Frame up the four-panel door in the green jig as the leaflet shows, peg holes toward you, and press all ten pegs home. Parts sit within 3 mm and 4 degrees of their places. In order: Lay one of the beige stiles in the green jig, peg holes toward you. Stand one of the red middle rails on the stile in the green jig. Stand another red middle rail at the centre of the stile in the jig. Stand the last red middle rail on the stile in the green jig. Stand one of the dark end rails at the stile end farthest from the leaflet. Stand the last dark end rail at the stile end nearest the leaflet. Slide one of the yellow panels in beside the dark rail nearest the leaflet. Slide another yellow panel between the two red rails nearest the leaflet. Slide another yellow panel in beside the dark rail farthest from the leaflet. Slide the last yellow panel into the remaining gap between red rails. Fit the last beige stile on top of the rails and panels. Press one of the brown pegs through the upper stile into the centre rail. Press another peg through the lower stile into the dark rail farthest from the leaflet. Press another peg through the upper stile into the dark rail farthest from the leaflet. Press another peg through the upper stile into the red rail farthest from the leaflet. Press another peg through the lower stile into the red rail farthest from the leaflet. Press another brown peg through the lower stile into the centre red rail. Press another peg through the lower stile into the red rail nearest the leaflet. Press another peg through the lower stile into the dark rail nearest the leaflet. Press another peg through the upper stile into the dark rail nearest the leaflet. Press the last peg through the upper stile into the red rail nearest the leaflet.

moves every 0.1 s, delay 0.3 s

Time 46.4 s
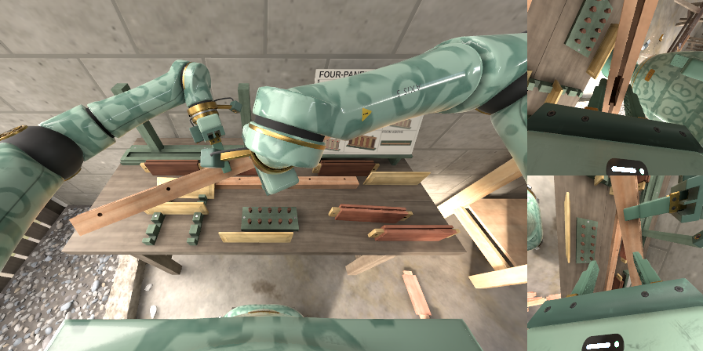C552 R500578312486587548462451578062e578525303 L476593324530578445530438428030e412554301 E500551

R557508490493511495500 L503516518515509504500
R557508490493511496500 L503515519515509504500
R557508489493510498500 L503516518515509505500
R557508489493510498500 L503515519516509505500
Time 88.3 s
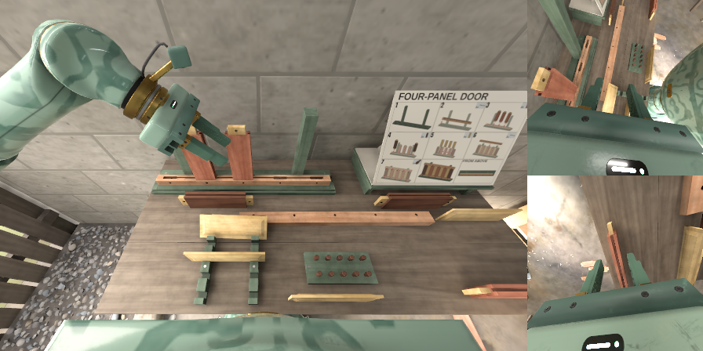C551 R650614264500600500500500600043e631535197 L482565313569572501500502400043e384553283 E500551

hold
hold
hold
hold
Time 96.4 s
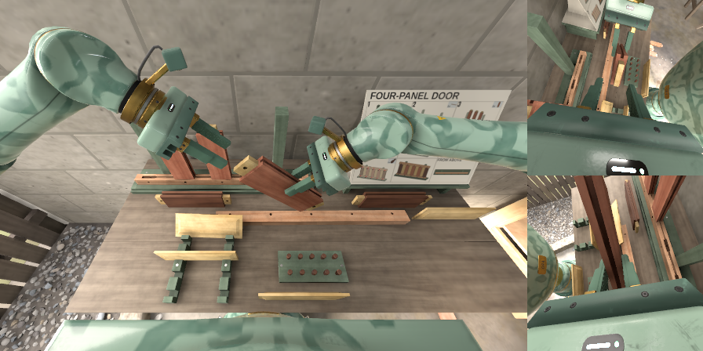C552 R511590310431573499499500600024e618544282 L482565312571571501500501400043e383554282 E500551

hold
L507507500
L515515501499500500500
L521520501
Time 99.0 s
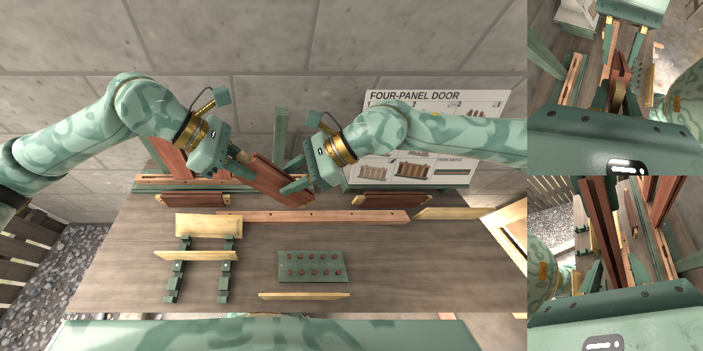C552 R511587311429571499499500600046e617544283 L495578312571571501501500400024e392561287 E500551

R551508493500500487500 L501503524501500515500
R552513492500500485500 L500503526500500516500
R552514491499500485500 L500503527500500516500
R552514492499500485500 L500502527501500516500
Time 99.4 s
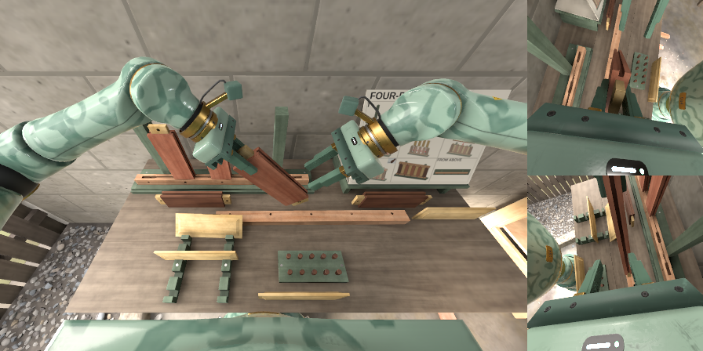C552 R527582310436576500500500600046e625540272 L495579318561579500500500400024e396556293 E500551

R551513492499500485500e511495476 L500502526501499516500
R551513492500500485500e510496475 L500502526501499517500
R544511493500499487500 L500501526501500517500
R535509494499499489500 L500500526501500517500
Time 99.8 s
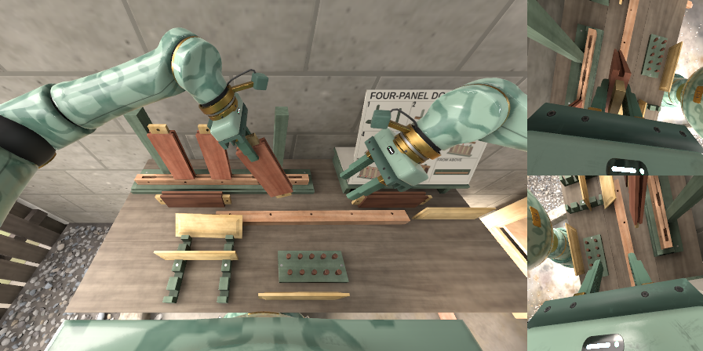C552 R549587307452588500500500600046e632538261 L495581329539592500500500400024e408545301 E500551

R522506496500500493500 L500502528501500515500
R510503498500500496500 L500504532501500513500
L500506531501500509500
L500506525501500505500
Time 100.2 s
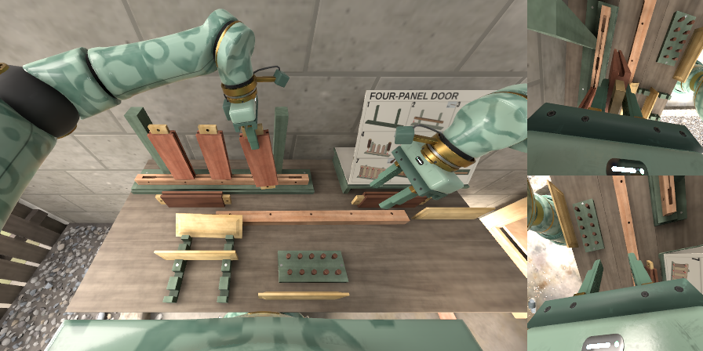C552 R568592305469595500499500600046e635538252 L494582341514599501500501400024e424534306 E500551

L499505516
L499502507
L500501501
hold
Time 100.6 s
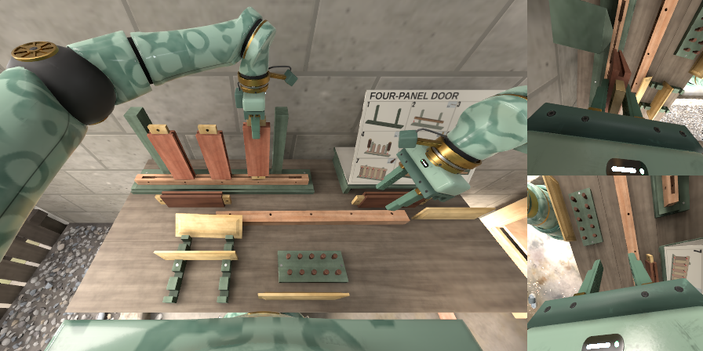C552 R570593304472596500499500600046e635538251 L494585354499600501500501400024e439530307 E500551

hold
hold
hold
L500498499
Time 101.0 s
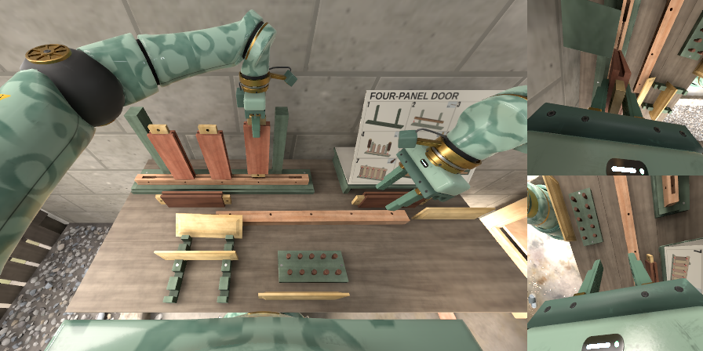C552 R570593304472596500499500600046e635538251 L494586356499600502500502400024e440531307 E500551

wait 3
L500500499
L500502499
L500504499
L500504499
L500504499
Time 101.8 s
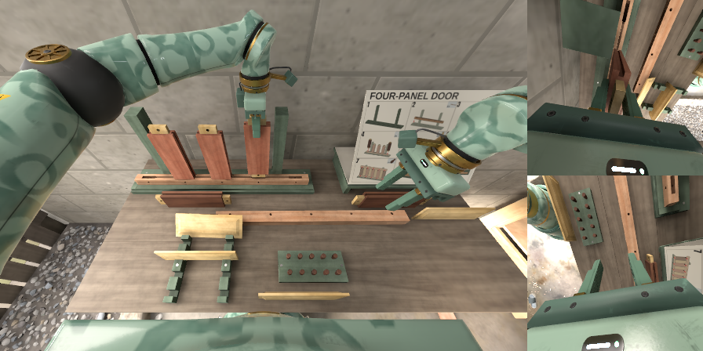C552 R570593304472596500499500600046e635538251 L494586355499600502500502400024e440531307 E500551

L500504499
L500505499
L500505500
L500505500
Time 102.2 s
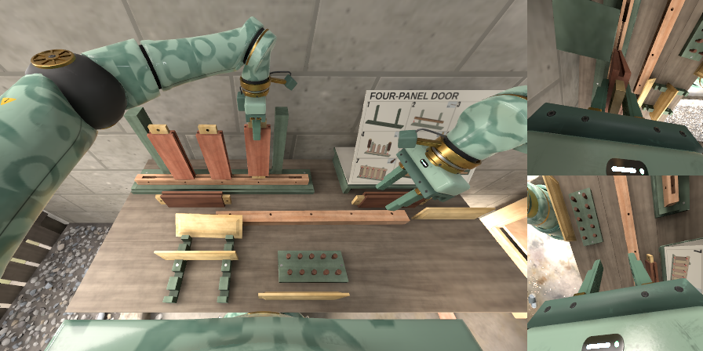C552 R570593304472596500499500600046e635538251 L494588355499600502500502400024e440533307 E500551

L500504499
L500504499
L500504499
L500504499
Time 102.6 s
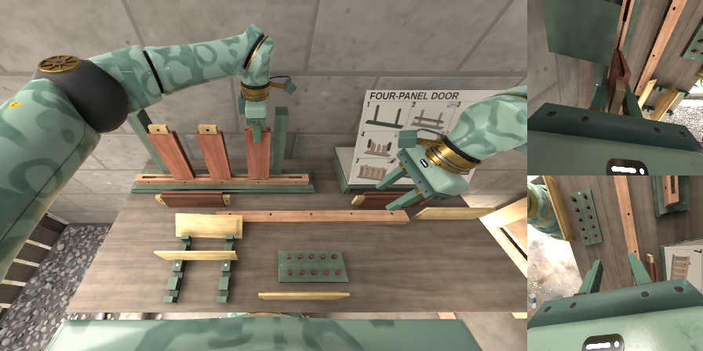C552 R570593304472596500499500600046e635538251 L495591355499600502500502400024e440534307 E500551

L500505499
L499504499
hold
L500502500
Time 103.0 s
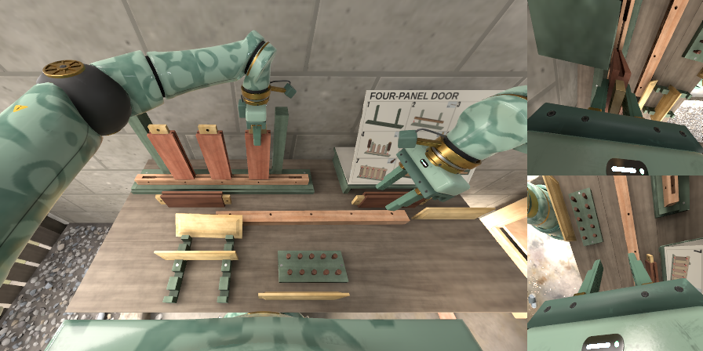C552 R570593304472596500499500600046e635538251 L495593355499600502500502400024e440535307 E500551

hold
hold
R500499500 L500500500
hold
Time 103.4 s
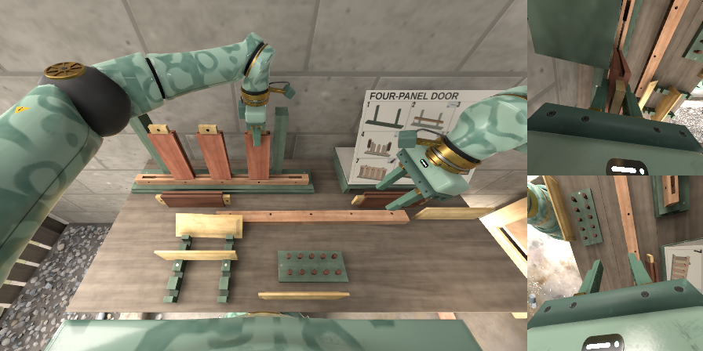C552 R570593304472596500499500600046e635538251 L495594356499600502500502400024e440536307 E500551

hold
hold
R490502503500500499500 L500500499500500500513
R479505507500500498500 L500498499
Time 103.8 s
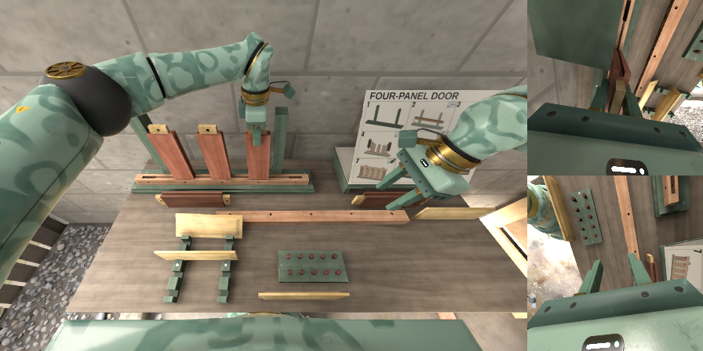C552 R570593304472596500499500600046e635538251 L494593356499600501500501400024e440536307 E500551

R466509512500500497500 L500491499
R457510515500500496497 L500481500
R452511516500500495497 L500469499
R451512517501500495500 L499461498500500499500
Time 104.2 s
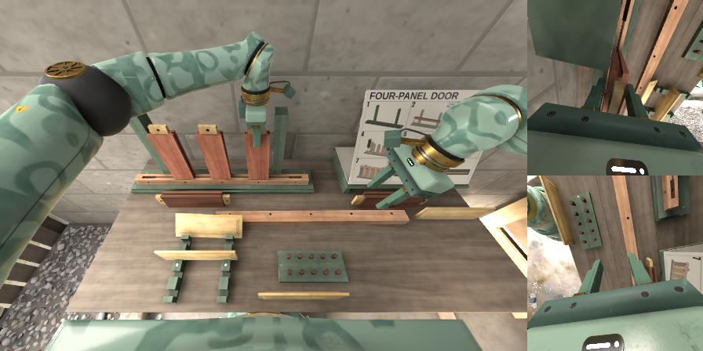C552 R564595307474597500500500600046e633537256 L495593355499600501500501400037e440535307 E500551

R450512517501501495500 L494459491500500496500
R451511516501501496500e454500545 L488462482500500492505
R450511516501500496500 L482467473500500488500
R450511517501500495500 L478471467500500485500
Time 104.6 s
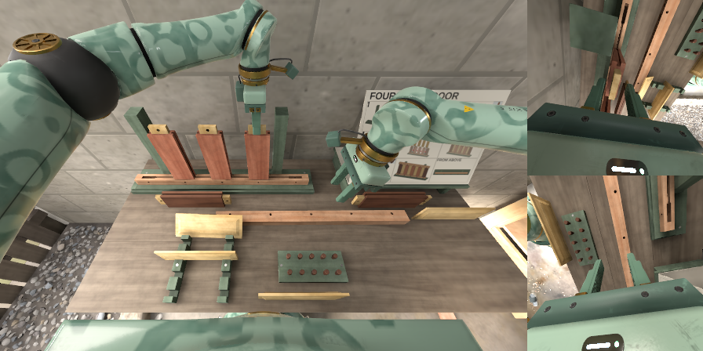C552 R544600314481598499499501600043e621537278 L494579355501600502500502400037e440528307 E500551

R450512517501500495500 L477473464499500483500
R451512517501500495500 L476476463499500482500
R452512517501500496500 L476482461499500482500
R452512517501500496500 L475487461499500482503
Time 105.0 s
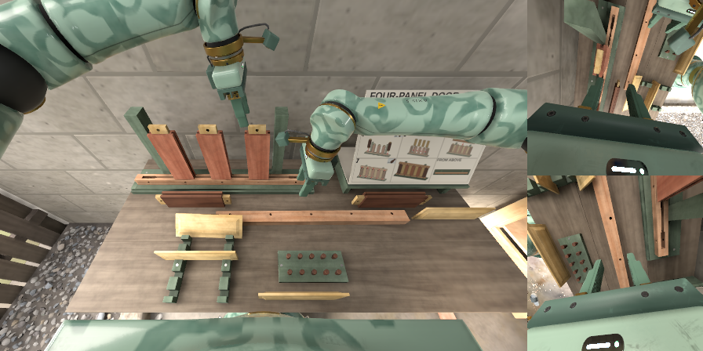C552 R522605321488599500500500600043e600538296 L487566343519598502500502400042e420524304 E500551

R451511517501500495500 L474493460499500482500
R453510516501500495500 L474498460499501482500
R462509513501500497500 L475502461499501482500
R473507509501500498500 L476505463499500482500
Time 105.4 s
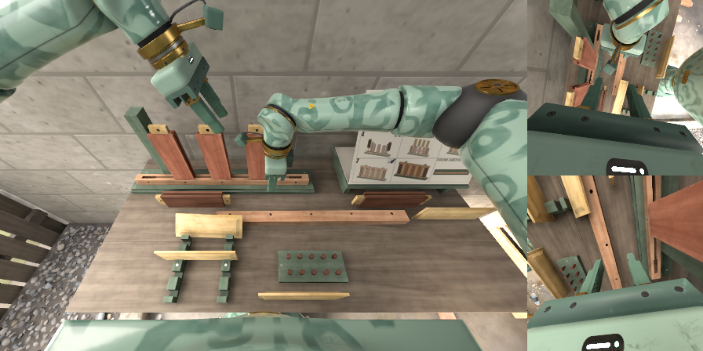C552 R499611329496600500500500600043e569541307 L475559325547588502501502400045e390534290 E500551

R487503505 L481505469499500486500
R496500502 L487504477499501490500
L494502488
hold
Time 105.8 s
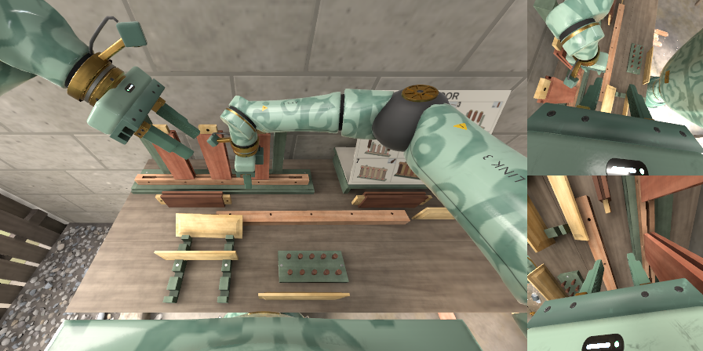C552 R487614333500600500500500600043e554543307 L466560312565576502502502400045e376543275 E500551

hold
L500500499
L500500499500500499500
B500505500
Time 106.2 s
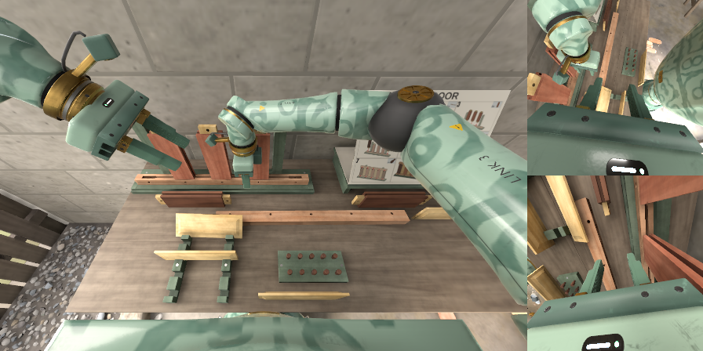C552 R487614333500600500500500600043e553543307 L464560307570571501501501400045e370545266 E500551

L500500499500500500500 B500514500
B500524500
B500533500
B499540500
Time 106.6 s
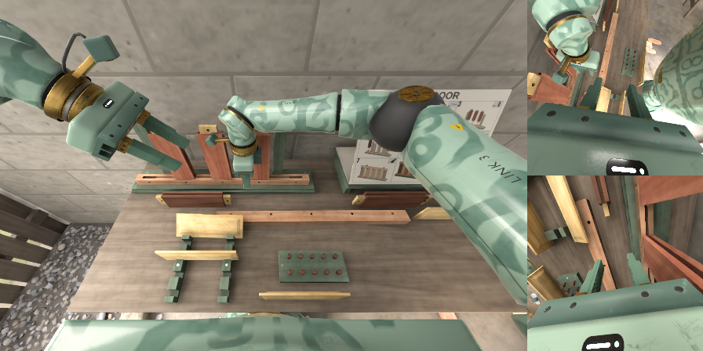C552 R486614333500600500500500600043e553543307 L463560307571571501501501400045e370545266 E500551

B499545500
B500548500
B500550500
B499549501
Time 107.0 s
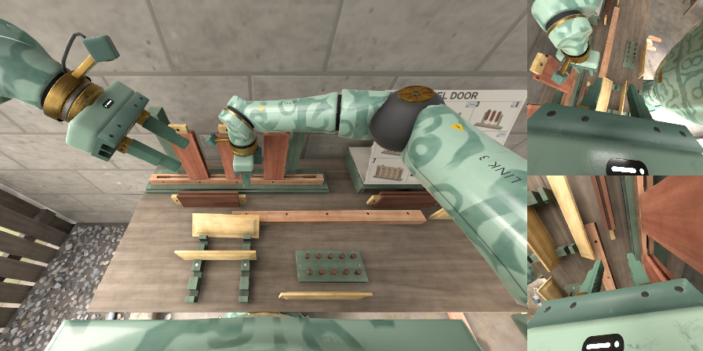C552 R487614333500600500500500600043e555543307 L464561307570571501501501400045e372545266 E500551

B499546501
B500539500
B500532500
B500523500
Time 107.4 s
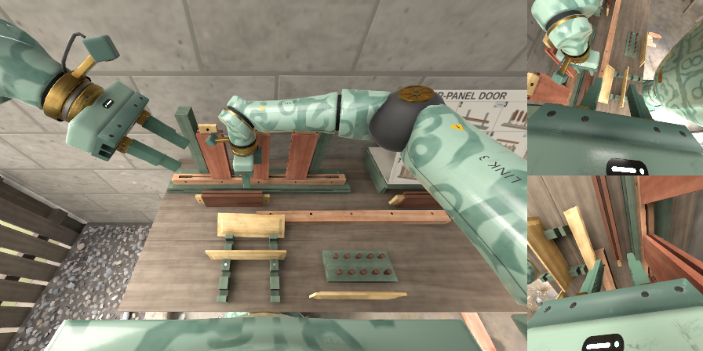C552 R487614333500600500500500600043e556543307 L464561307571571501501501400045e373545266 E500551

B500514500
hold
hold
hold
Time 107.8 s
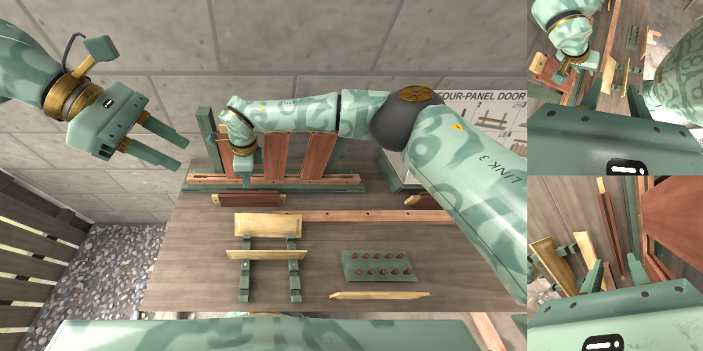C552 R487614333500600500500500600043e554543307 L464561307571571501501501400045e371545265 E500551

hold
hold
R500507499
R501516499
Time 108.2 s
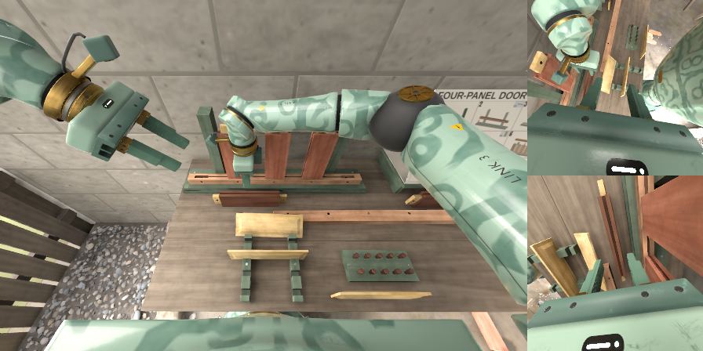C552 R487614333500600500500500600043e553543307 L463561307570571501501501400045e370545266 E500551

R501525500
R501529500
R501526499
R501519499
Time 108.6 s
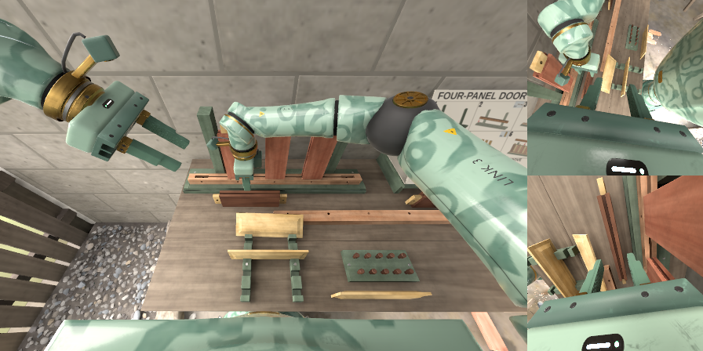C552 R487619333500600500500500600043e552545307 L463561307570571501501501400045e370545266 E500551

R501511500500500500500
hold
hold
R500499499
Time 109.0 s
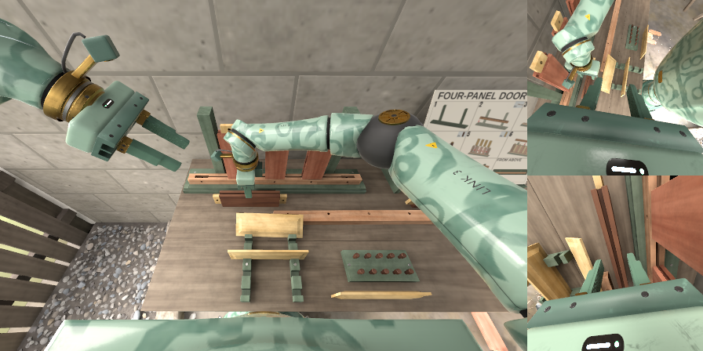C552 R487629333500600500500500600043e551551306 L463561307570571501501501400045e370545266 E500551

R500500499
R501506499
R501514499
R501519499
R501521499
R501520499
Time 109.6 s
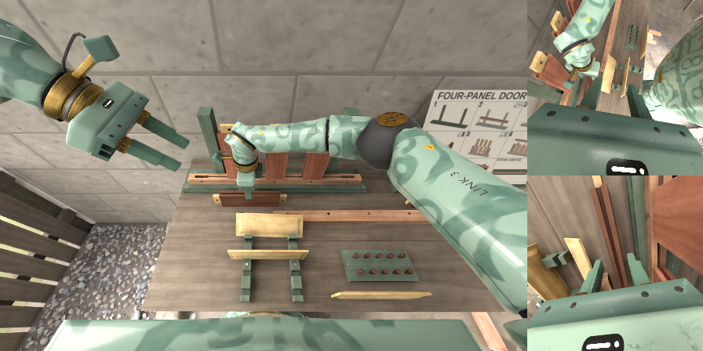C552 R487630333500600500500500600043e551553306 L464561307571571501501501400045e370545266 E500551

R500517499
R500510500
hold
hold
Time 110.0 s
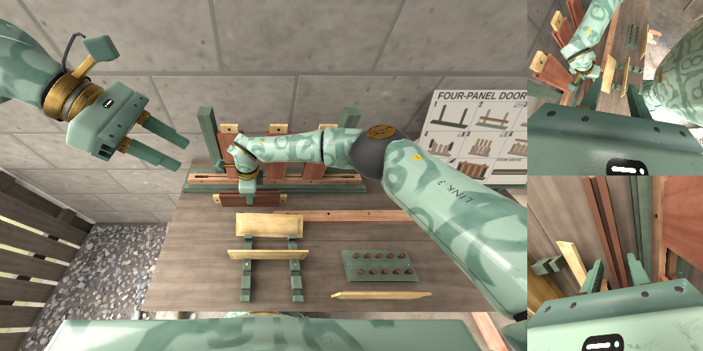C552 R488640333500600500500500600043e549559304 L464561307570571501501501400045e370545266 E500551

R500499499500501500460
R500499500500501500460
R500499500500500500468
hold
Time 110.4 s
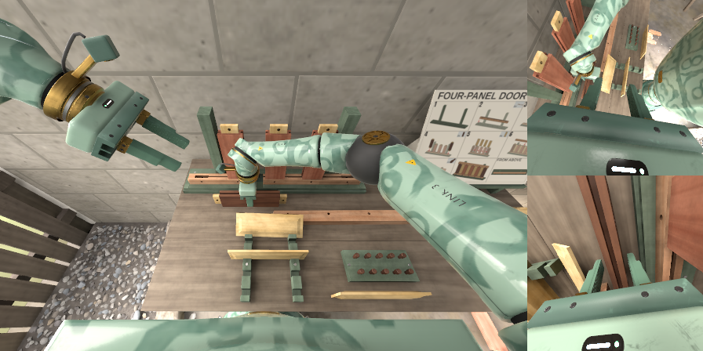C552 R487642333500600500500500600043e549560304 L464561307571571501501501400045e370545266 E500551

hold
hold
R500488499 L508502501
R500475499 L518504504
R501459500 L529506507
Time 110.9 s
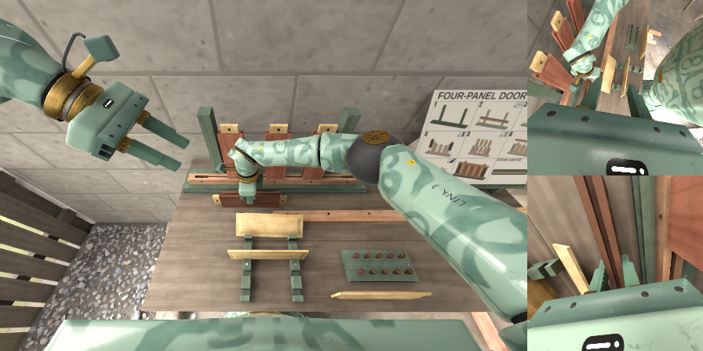C552 R487641333500600500501500600024e549560304 L464561307571571501501501400045e370545266 E500551

R503450498500500502500 L535508508
R507450492500500508500 L531507507
R513457486499500514500 L523505505
R516464482499500518500 L513502502
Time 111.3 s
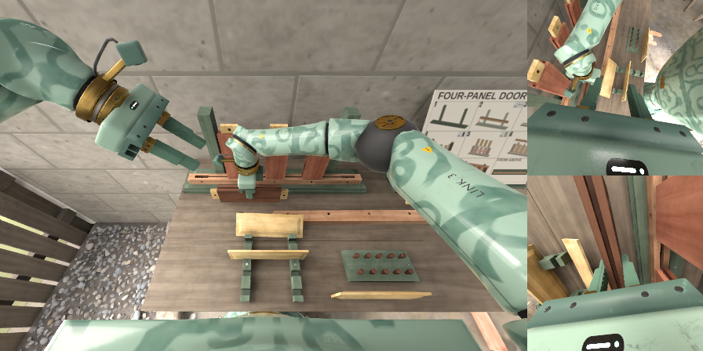C552 R488629333500600500501500600024e551554305 L473563309570571501500501400045e374547272 E500551

R518470480499500519500
R518473479500500519500e558510486 L500500500
R518473479500500519500
R518473480499500520500
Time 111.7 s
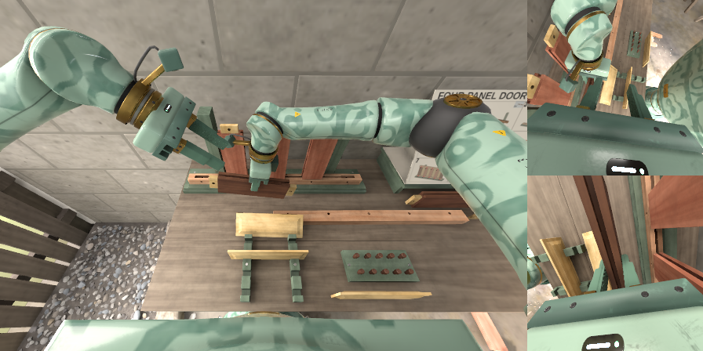C552 R493612327479598500500500600024e570546306 L481565311570571501500501400045e380549280 E500551

R519472480499499520500 L500499499
R519472479499499520500
R518472480500500519500
R515477484500500516500
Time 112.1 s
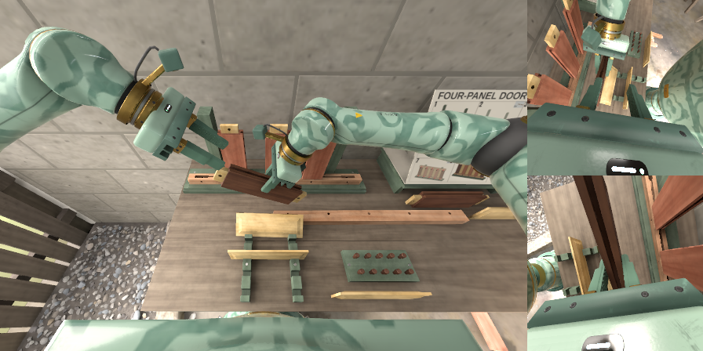C552 R501601319452588500500500600024e594550299 L481565312570571501501501400045e381549280 E500551

R511483488500500512500
R505491493
R501496498500500502500
hold
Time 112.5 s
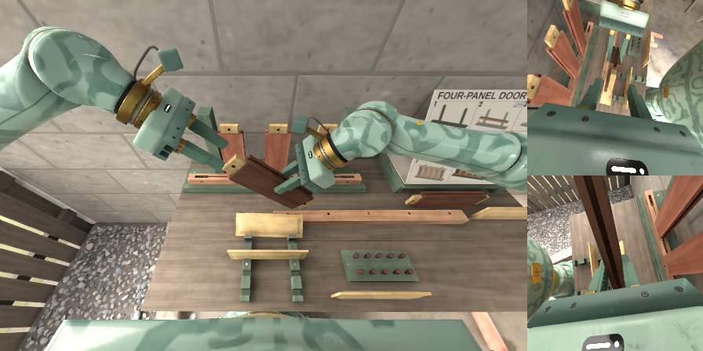C552 R508591312432574500500499600024e612554286 L481565311570571501501501400045e380549280 E500551

hold
L506504499
L512508499
L516513499
